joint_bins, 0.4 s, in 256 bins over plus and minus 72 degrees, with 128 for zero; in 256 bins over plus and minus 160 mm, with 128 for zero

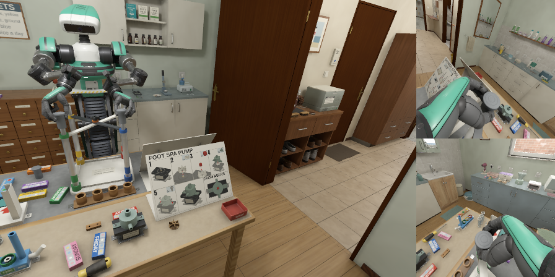R joints 72 7 -52 49 8 -86 114, 719 -152 407, 51 14 -85, 26 -97 -1, 24, tips 15 25 124, 25 64 126, 6 65 125, -10 43 56, -22 42 51. L joints 68 16 -66 65 6 -66 138, 738 98 404, 75 -35 -56, -42 -91 0, 26, tips 16 -24 124, 24 -65 125, 6 -65 125, -10 -43 56, -22 -42 51. Torso joints 417. Base. Camera 1744 -28 772, -77 46 -44, 48 87 8

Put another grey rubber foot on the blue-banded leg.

124 129 127 130 127 130 130 25 128 128 128 128 128 128 128 128 128 128 128 128 128 128 128 125 130 123 130 124 130 136 28 127 128 128 128 128 128 128 128 128 128 128 128 128 128 128 128 128 128 128
